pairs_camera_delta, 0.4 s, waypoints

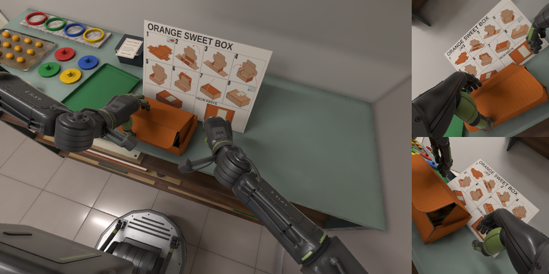R 7 -8 620, -12 12 99, -12 -99 10, 23, tips 15 27 125, 21 66 125, 4 64 125, -12 67 121, -28 66 109. L -204 -54 595, 3 24 97, -35 91 -21, 78, tips 15 4 123, 21 -89 125, 3 -89 125, -13 -89 121, -27 -89 109. Base. Camera 1510, 6 -46 -89

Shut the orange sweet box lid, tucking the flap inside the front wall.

R: position x=-1 y=+0 z=+0 rotation rx=+0.0 ry=-0.1 rz=+0.1 grip=-15 thumb thumb_x=+0 thumb_y=+8 thumb_z=+0 index index_x=+0 index_y=-8 index_z=+0 middle middle_x=+0 middle_y=-8 middle_z=+0 ring ring_x=+0 ring_y=-7 ring_z=+0 little little_x=+0 little_y=-10 little_z=+0 | L: position x=+0 y=-3 z=-2 rotation rx=-2.6 ry=-0.9 rz=+0.3 grip=-6 thumb thumb_x=+0 thumb_y=-6 thumb_z=+1 index index_x=+0 index_y=+0 index_z=+0 middle middle_x=+0 middle_y=+0 middle_z=+0 ring ring_x=+0 ring_y=+0 ring_z=+0 little little_x=+0 little_y=-2 little_z=-1
